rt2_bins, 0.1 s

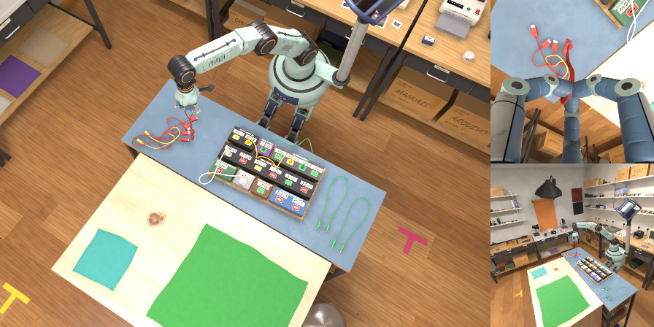R 537 -212 329, -1 0 -100, 97 24 -1, 0, tips 0 -6 133, 5 4 132, -6 3 133. Base. Camera 1095 351 1626, -34 -18 -92, -52 85 2

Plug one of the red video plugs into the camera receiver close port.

0 128 128 128 128 128 128 252 128 128 128 128 128 128 128 128 128 128 128 128
